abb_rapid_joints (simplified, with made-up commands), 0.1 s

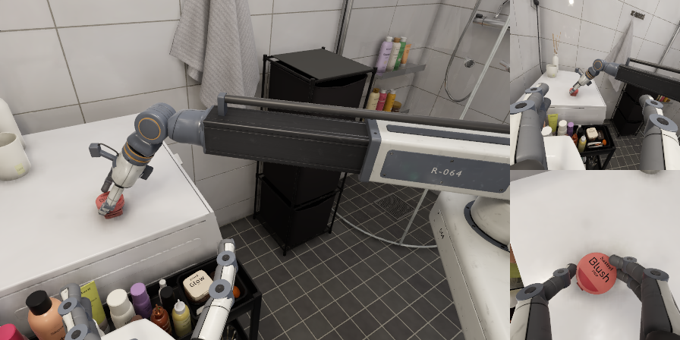R joints -3 89 262 7 -55 70, 869 -103 889, 56 12 -82, 34 -94 9, 49, tips 0 -34 145, 12 28 146, -12 37 147. L joints 30 93 26 86 -88 13, 566 187 1108, 53 -85 -7, -83 -53 16, 126, tips 0 75 145, 12 -74 147, -12 -74 147. Torso joints 590. Camera 440 346 1378, 16 -79 -59, -97 -23 5
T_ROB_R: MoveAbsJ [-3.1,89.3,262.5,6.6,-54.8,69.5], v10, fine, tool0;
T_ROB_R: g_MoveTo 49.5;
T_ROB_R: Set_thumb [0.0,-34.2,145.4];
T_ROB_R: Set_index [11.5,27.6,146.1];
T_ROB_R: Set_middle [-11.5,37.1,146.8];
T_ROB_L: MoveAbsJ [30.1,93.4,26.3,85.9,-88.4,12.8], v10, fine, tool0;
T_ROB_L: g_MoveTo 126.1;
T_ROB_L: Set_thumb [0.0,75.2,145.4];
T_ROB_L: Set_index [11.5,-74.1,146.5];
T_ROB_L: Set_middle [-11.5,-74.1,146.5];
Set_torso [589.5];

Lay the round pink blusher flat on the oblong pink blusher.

T_ROB_R: MoveAbsJ [-3.1,89.2,262.9,6.6,-54.7,69.6], v20, fine, tool0;
T_ROB_R: g_MoveTo 34.5;
T_ROB_R: Set_thumb [0.0,-26.9,143.6];
T_ROB_R: Set_index [11.5,27.7,146.2];
T_ROB_R: Set_middle [-11.5,25.8,145.7];
